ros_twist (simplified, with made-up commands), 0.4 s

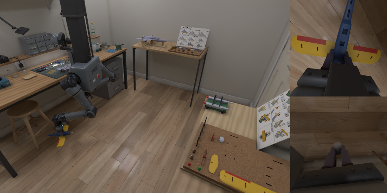R 297 -347 263, 42 -7 -91, 16 99 0, 19. L 251 279 264, 0 0 -100, 34 -94 0, 32. Base. Camera -776 1353 1534, 12 -83 -55, -99 -15 1

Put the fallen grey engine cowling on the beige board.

right_twist: {linear: {x: 0.000, y: 0.000, z: 0.000}, angular: {x: 0.00, y: 0.00, z: 0.00}}
right_gripper: {position: 0.000}
left_twist: {linear: {x: 0.000, y: 0.000, z: 0.000}, angular: {x: 0.00, y: 0.00, z: 0.00}}
left_gripper: {position: 0.022}
cmd_vel: {linear: {x: -0.120, y: -0.034}, angular: {z: -0.350}}
